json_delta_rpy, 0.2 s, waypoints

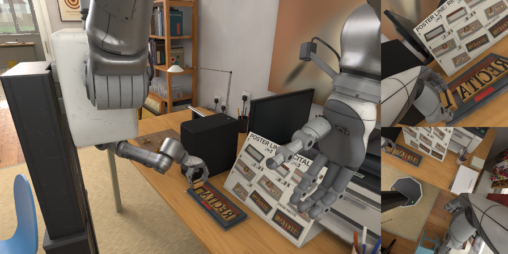R 279 -504 526, -79 1 -61, 61 0 -79, 104, tips 9 -10 133, 25 112 135, 7 113 135, -11 113 131. L 396 105 83, 6 2 -100, -98 -20 -6, 46, tips 13 -18 134, 26 -80 135, 7 -80 135, -11 -47 60. Base. Camera 30 -735 750, 34 85 -40, 93 -37 0

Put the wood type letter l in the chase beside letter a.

{"right": {"position": {"x": -0.3, "y": 0.2, "z": 0.2}, "rotation": {"roll": 0.0, "pitch": 0.1, "yaw": 0.0}, "thumb": {"thumb_x": 0.0, "thumb_y": 0.1, "thumb_z": 0.0}, "index": {"index_x": 0.0, "index_y": -0.1, "index_z": 0.0}, "middle": {"middle_x": 0.0, "middle_y": -0.1, "middle_z": 0.0}, "ring": {"ring_x": 0.0, "ring_y": -0.1, "ring_z": 0.0}}, "left": {"position": {"x": 19.9, "y": -4.6, "z": -18.3}, "rotation": {"roll": -0.2, "pitch": -0.3, "yaw": -0.1}, "grip": 0.30, "thumb": {"thumb_x": 0.8, "thumb_y": -13.6, "thumb_z": -1.8}, "index": {"index_x": -0.3, "index_y": 6.4, "index_z": -1.0}, "middle": {"middle_x": -0.6, "middle_y": 6.9, "middle_z": -1.4}, "ring": {"ring_x": 0.0, "ring_y": -0.1, "ring_z": 0.0}}, "base": {"forward": 0.1, "left": 0.0, "turn_left": 0.0}}
